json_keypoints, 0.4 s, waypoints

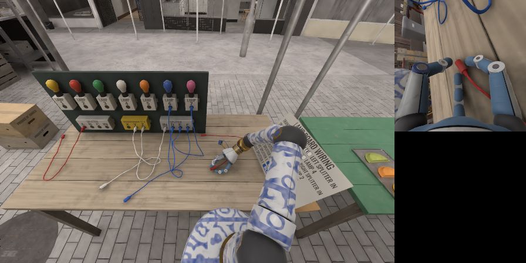R 477 54 17, -34 77 -55, 22 -50 -84, 32, tips 0 -26 147, 22 7 145, -22 7 146. Base. Head 0 46. Camera 20 150 776, 70 0 -72, 0 -100 0
{"arm": {"points": [517.6, -38.1, 82.5, 471.0, 66.7, 38.7, 482.4, 40.7, -4.9], "thumb": [0.0, -25.6, 146.7], "index": [21.9, 7.2, 145.2], "middle": [-22.3, 7.0, 145.7]}, "base": [0.0, 0.0, 0.000], "head": [0.001, 0.799]}

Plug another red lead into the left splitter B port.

{"arm": {"points": [516.5, -36.5, 74.8, 470.9, 65.9, 26.9, 480.3, 44.5, -8.8], "thumb": [0.0, -19.0, 146.7], "index": [16.4, 9.5, 146.6], "middle": [-16.7, 9.9, 146.4]}, "base": [0.1, -0.1, 0.000]}
